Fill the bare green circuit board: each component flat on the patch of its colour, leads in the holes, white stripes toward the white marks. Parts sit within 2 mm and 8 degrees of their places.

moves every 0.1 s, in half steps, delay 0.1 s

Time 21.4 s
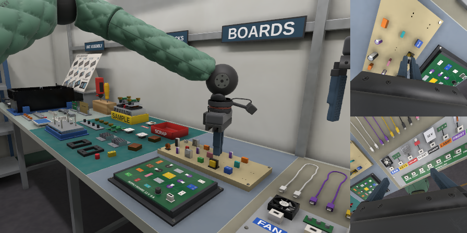C513 R574527325500600500549500413110e589491201 L530570400501600500462500408008e414461412

L430496402499408502500
L429498400499404502500
L429500400500404500500
L434506408500412500500e507458468
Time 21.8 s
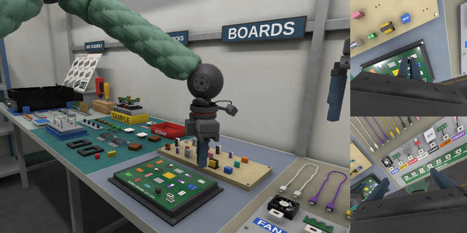C513 R574527325500600500549500413110e589491201 L516570380500600500526500403008e410449404

L446516424499428502500e504498499
L464522450497452501500e504532525
L484522478498478499500e509542530
L494516492e510538527
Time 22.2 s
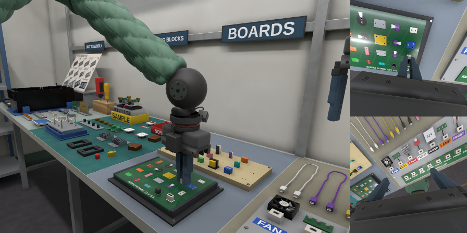C513 R574527325500600500549500413110e589491201 L505573365500600500570500429008e408445402

L499506496500498500500e509534522
Le506532521
Le504532520
L499498497
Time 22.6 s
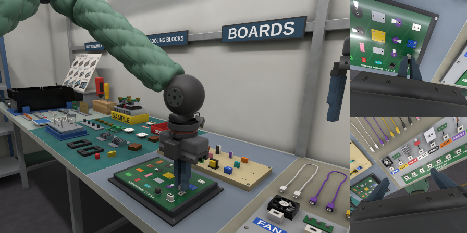C513 R574527325500600500549500413110e589491201 L504576364500600500573500431008e407451406

hold
hold
hold
L500500500
L500504500
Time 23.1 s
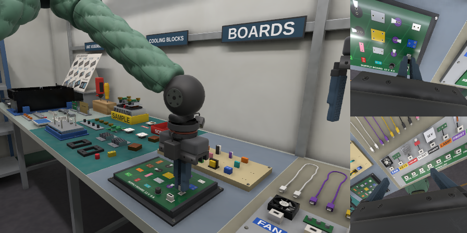C513 R574527325500600500549500413110e589491201 L504576364500600500572500431008e406453408

L500506500
L499506497
L499506497
L499504497
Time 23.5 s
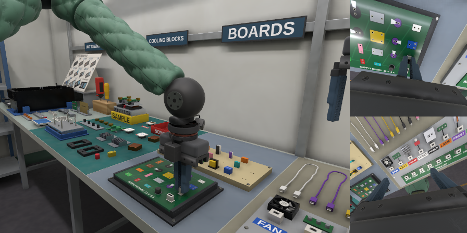C513 R574527325500600500549500413110e589491201 L505578365500600500572500431008e407454408

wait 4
L499500497
hold
hold
L499500497500500500510
L499500497500500500508
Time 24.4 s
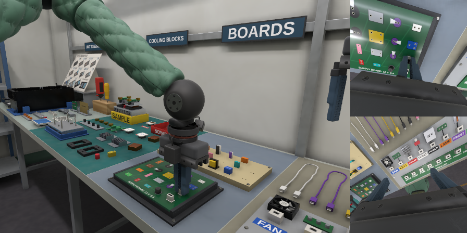C513 R574527325500600500549500413110e589491201 L505579365500600500572500431008e408454408

hold
hold
L499492497
L499484497
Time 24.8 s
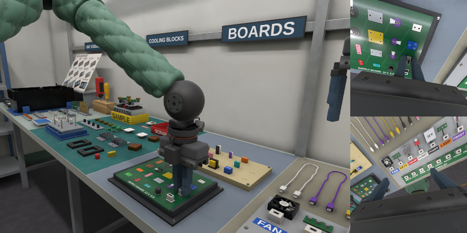C513 R574527325500600500549500413110e589491201 L505579365500600500572500431016e408454408

L498472499e497504501
L499460502500502500500e489502502
L502462520500510500500e483510507
L503476546500524500500
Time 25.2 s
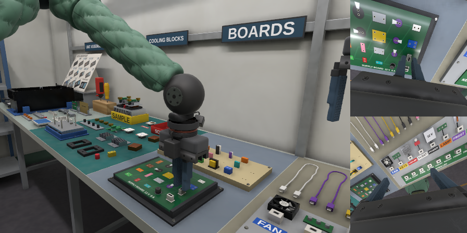C513 R574527325500600500549500413110e589491201 L504574365500600500572500431016e405454408

L504490575500540500503
L506496601500552500500
L507496616502558501500
L507496621502560501500
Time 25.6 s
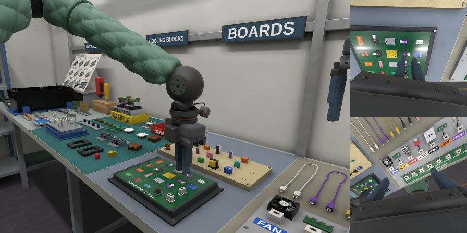C513 R574527325500600500549500413110e589491201 L506572380500600499552499415018e396461412

L508496619502562501500
L510496620503562499500
L509496622503562499500
L507498621500562500500
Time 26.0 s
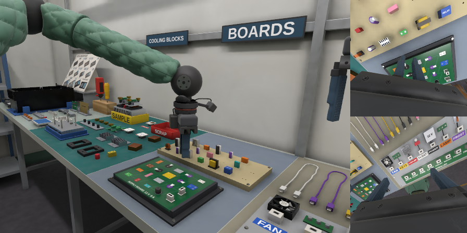C513 R574527325500600500549500413110e589491201 L507572405500600500511500401019e389470417

L509498623500564500500
L509496622503562499500
L510496620503562499500
L508500619502562501500
